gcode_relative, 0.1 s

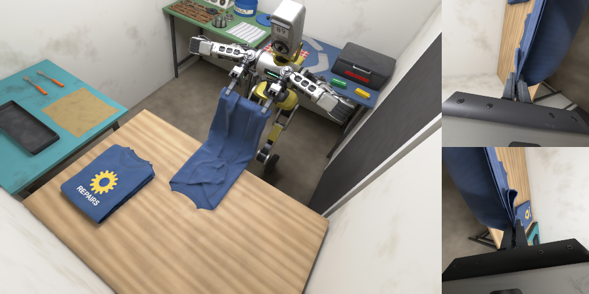R 413 -106 1081, 86 0 -50, 50 0 86, 4. L 413 93 1082, 86 -1 -50, -50 1 -86, 5. Base. Camera 1210 308 1841, -53 -28 -80, -55 83 8

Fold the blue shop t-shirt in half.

T1 G91 G1 X0.0 Y0.0 Z0.0 A0.0 B0.0 C0.0 S0.0
T2 G91 G1 X0.0 Y0.0 Z0.0 A0.0 B0.0 C0.0 S6.9
